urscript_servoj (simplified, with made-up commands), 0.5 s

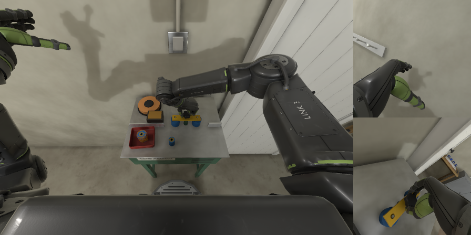R joints 93 7 -108 93 -105 105 -29, 458 -50 91, -1 -1 -100, 42 -91 0, 30, tips 13 22 124, 24 66 125, 6 68 125, -10 43 56, -22 42 51. L joints 29 47 18 140 30 -81 85, 461 347 442, 88 -38 -30, -48 -77 -43, 96, tips 15 12 123, 21 -106 124, 4 -106 125, -13 -107 122, -28 -104 102. Torso joints 464. Base. Head 0 54. Camera 95 2 563, 58 0 -81, 0 -100 0
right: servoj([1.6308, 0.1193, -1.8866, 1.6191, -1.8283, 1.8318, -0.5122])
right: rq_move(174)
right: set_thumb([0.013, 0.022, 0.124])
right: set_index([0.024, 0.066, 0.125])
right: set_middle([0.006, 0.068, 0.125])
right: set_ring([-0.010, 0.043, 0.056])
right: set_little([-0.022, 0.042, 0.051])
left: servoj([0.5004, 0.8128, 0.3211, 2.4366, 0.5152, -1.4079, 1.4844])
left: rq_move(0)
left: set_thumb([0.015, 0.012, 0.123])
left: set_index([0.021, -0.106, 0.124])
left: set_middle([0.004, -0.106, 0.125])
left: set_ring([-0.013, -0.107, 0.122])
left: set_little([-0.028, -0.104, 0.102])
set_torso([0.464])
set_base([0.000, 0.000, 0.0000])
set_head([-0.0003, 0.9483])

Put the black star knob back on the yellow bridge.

right: servoj([1.6264, -0.0103, -1.9481, 1.1084, -1.2694, 1.9029, 0.1208])
right: rq_move(213)
right: set_thumb([0.021, 0.050, 0.116])
right: set_index([0.021, 0.053, 0.121])
right: set_middle([0.006, 0.054, 0.120])
right: set_ring([-0.011, 0.044, 0.055])
right: set_little([-0.021, 0.042, 0.051])
left: servoj([0.5117, 0.8162, 0.3110, 2.4332, 0.5143, -1.4116, 1.4878])
set_torso([0.463])
set_base([0.000, 0.000, 0.0001])
